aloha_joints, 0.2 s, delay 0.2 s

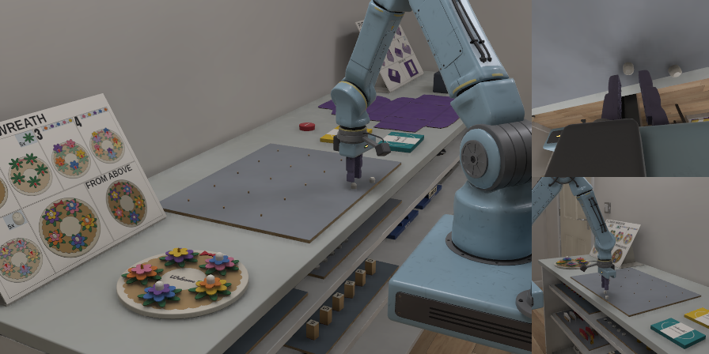R joints 37 34 10 124 -21 27 -15, 426 -201 42, 0 0 -100, -12 -99 0, 21. Torso joints 493. Base. Camera -142 1138 563, 48 -81 -34, -86 -51 -3
[0.645, 0.600, 0.180, 2.157, -0.369, 0.471, -0.269, 0.30, 0.493, 0.000, 0.000, 0.000]

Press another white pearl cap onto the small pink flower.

[0.627, 0.644, 0.157, 2.159, -0.368, 0.415, -0.240, 0.30, 0.493, 0.000, 0.000, 0.000]
